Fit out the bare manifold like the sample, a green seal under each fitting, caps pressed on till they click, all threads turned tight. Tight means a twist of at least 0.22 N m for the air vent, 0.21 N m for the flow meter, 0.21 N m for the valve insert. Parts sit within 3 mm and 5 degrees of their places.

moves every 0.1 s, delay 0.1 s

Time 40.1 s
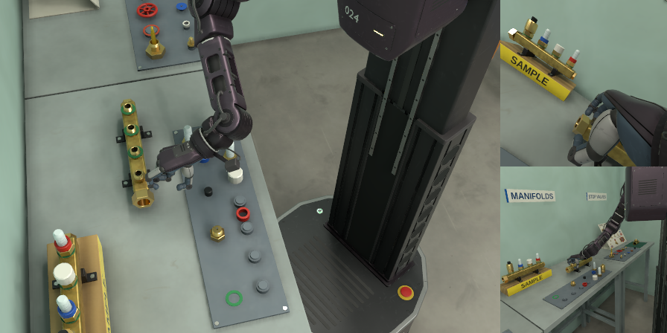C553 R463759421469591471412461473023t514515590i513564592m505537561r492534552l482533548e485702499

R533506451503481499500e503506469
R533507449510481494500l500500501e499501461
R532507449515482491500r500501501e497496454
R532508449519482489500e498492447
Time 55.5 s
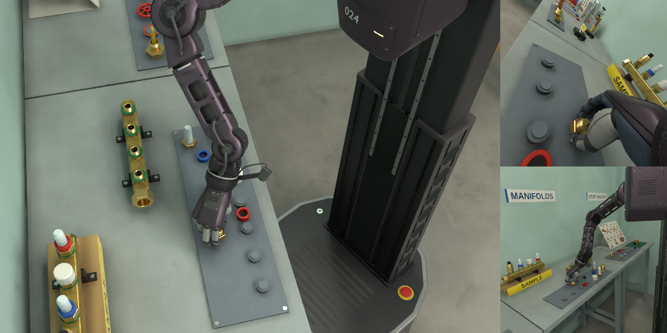C553 R485773409500600500461500408025t513520604i520558606m505558605r491534555l482533550e469682472

Rt501518495i499490497m499491497l501500498
Rr500500498
Rr500500498l500500498
Ri499491498r500500498l500500498
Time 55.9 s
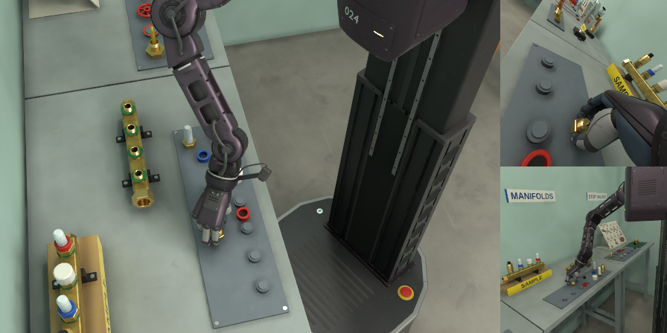C553 R485773409500600500461500408023t513521604i520556605m504557605r492534552l483533547e469682472

Rt501514496i499494498m501492497r500500498l500500498
R501497500t501512497i499495499m501494498r500500498l500500498
R501493501500498500500r500500498
R497489505500494500500t500512497i499495499r500501498l500501498
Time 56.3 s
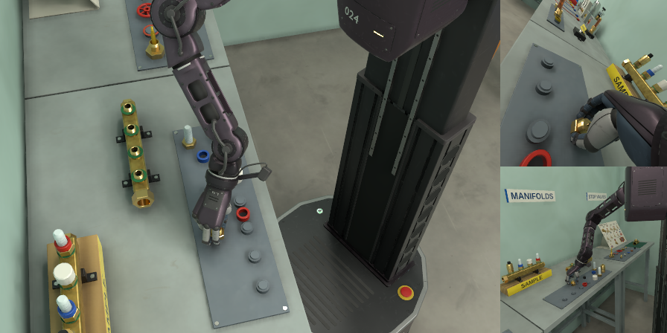C553 R485772409500600500461500408023t513521604i520556605m505557605r492533550l482533545e469681472

R491486511500489500500e489486518
R485483519500484500500t500513497m500493498e486481527
R478481528500480500500t500515496i499493498m500492497r500501499l500501499e484473531
R472482535500476500500t500516495m500491497e485468532
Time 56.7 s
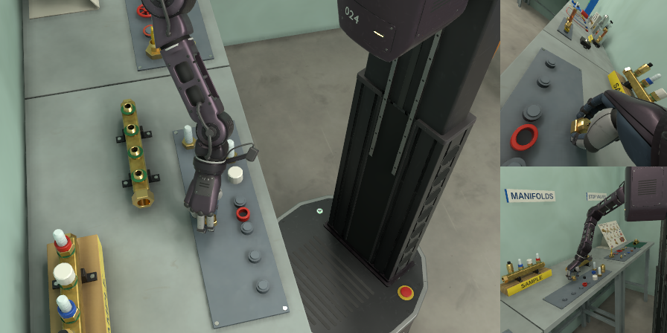C553 R480766415500600500479500402023t513521604i520556605m505558605r492534548l482534543e465676478

R468484539500474500500t501517495i499492498r500501499e488469532
R466485541500473500500r500501499
R465486543500473500500
R465488543500473500500
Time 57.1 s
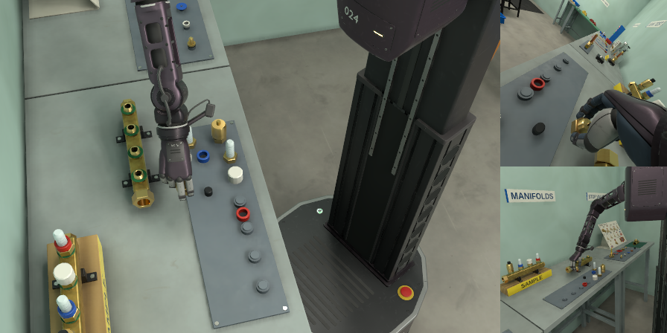C553 R466760432500600500517500401022t513522604i521555605m505558605r492536547l482535543e459663492

R465488543500473500500e502495525
R465489543501473500500e504503522
R465490545502472500500
R468492541501474500500
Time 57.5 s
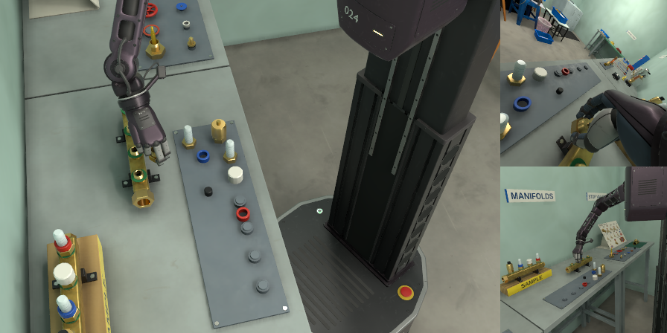C553 R449754453499600500558500418022t513522604i521555605m505558605r492536547l482535542e460660504

R471493535500476500500
R477495528500480500500
R482496521500484500500
R489499514501488500500
